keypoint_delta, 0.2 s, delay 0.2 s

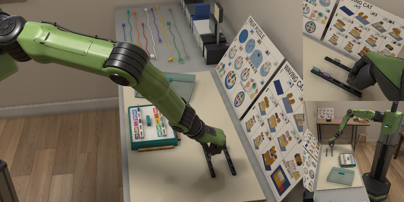R 153 889 1023, -2 98 21, 99 0 11, 0, tips 15 40 124, 24 54 125, 7 53 125, -10 42 56. Base. Camera 1789, -3 55 83, 100 5 0

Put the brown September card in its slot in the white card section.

R500484500t501509497i499495498m499496498r500501499 B500500500
